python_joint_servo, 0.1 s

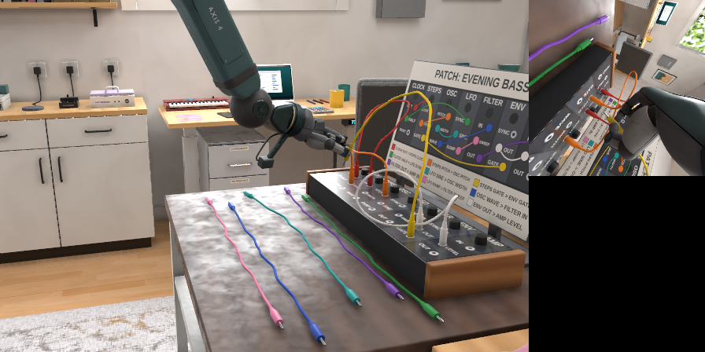R joints 10 58 95 -42 -79, 760 -151 945, 60 -70 -39, 74 67 -7, 0, tips 21 36 106, 19 55 108, 6 45 63. Torso joints 705. Camera -10 -821 1188, 61 75 -28, 77 -63 -1
arm.servo_j([0.171, 1.007, 1.653, -0.731, -1.374])
arm.gripper.move(0.000)
arm.move_thumb(0.021, 0.036, 0.106)
arm.move_index(0.019, 0.055, 0.108)
arm.move_middle(0.006, 0.045, 0.063)
torso.move(0.705)

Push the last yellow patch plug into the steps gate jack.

arm.servo_j([0.170, 1.075, 1.616, -0.770, -1.391])
arm.move_thumb(0.022, 0.048, 0.100)
arm.move_index(0.021, 0.045, 0.103)
